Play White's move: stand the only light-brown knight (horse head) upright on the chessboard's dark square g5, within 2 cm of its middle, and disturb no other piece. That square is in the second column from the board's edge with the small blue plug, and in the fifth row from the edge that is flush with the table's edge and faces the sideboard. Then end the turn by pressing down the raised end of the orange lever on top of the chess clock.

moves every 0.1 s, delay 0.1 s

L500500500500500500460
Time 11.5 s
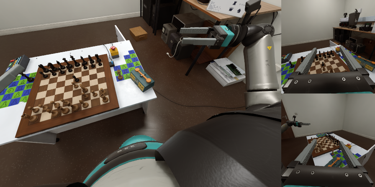C559 R537548340401507515516511598080e593571270 L402548299500506600600496500080e423579185

L501510505496498499460
L503525513490494498461
L505535518486492497500
L505538519485490496500
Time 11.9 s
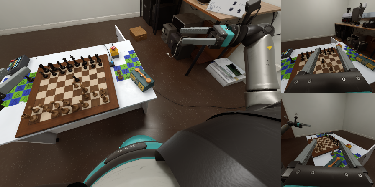C559 R537548340401507516516511598080e593571270 L403557304494519598599493507050e422581189

L504539519485490496500
L504539519484490497500
L505540519483490497500
L505539518484490496500
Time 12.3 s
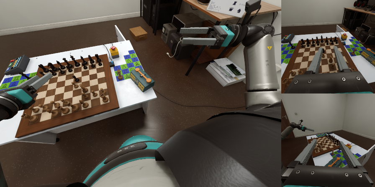C559 R537548340401507516516511598080e594571270 L405574312481541589597491524038e425588204

L505535516486491496500
L504529513488493497500
L505524513489494498500e476489516
L506522513491495498500e439463508
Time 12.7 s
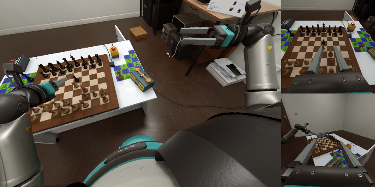C559 R537548340401507516516511598080e593571270 L407587319474558578593492537038e423589215

L502522508491495498500e434453508
L500525506490494498500e458465518
L502530511488492497500e485484531
L505535515486491496500e503498540
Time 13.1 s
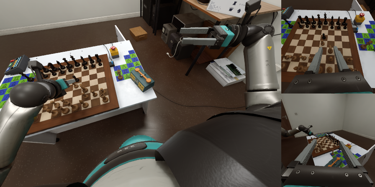C559 R537548340401507516516511598080e594571270 L408600324468571563587496549038e405575223

L506535516485492496500e510502541
L506530513487493497500e511503535
L504516507493496498500
L502505502
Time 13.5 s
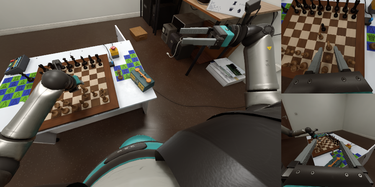C559 R537548340401507516516511598080e593571270 L410610329467581549583500556038e408576237

hold
hold
L496511506500499500500
L492522512e500497507
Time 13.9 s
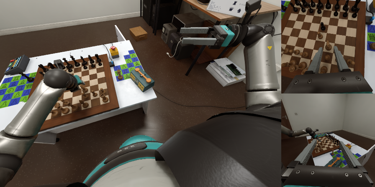C559 R537547340401507515516511598080e593571270 L409612330467581549582500557038e409576238

L491526514500499500500e498494508
L492524511e498495507
L495521508e500498506
L496515507e501499505
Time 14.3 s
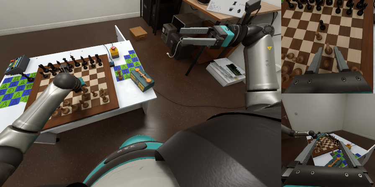C559 R537548340401507516516511598080e593571270 L406622335466581548582500558038e408575241

L498508504e501499503
hold
hold
hold
L500500499500500500462
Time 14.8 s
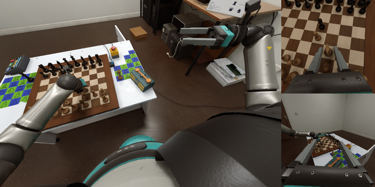C559 R537548340401507515516511598080e593571270 L405625336466581549582500557038e409574241

hold
hold
hold
hold
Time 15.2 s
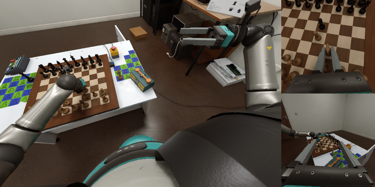C559 R537548340401507515516511598080e593571270 L405625336466581549582500557015e409575241

hold
L500491503
L501477507500502500500
L503472520500505500500
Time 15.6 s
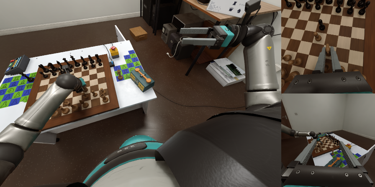C559 R537548340401507515516511598080e593571270 L406620337467581549583500556015e408573242

L505480536500507500500
L508490548500508500500
L509496550500509500500
L508502545501509500500
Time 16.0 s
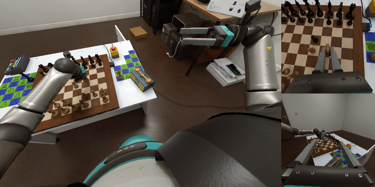C559 R537548340401507516516511598080e593571270 L408615355473581552588500547015e413569257

L507510538501508501500e517487530
L504516526501505501500e513489522
L502519514
L501517504500501500500
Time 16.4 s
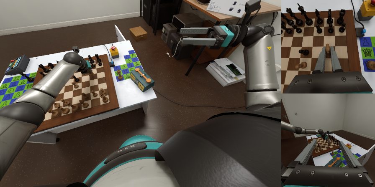C559 R537548340401507516516511598080e593571270 L410621367476580554592500540015e419565267

L500509501
L500502500
hold
hold
hold
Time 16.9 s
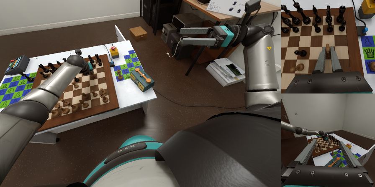C559 R537548340401507515516511598080e593571270 L410623367476581554592500539015e420565268

hold
L500502500
L500504500
L500505500
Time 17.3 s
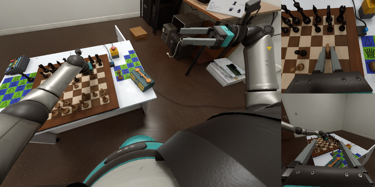C559 R537548340401507515516511598080e593571270 L410623367476581554592500540015e421565268

L500504500
L500503500
hold
hold
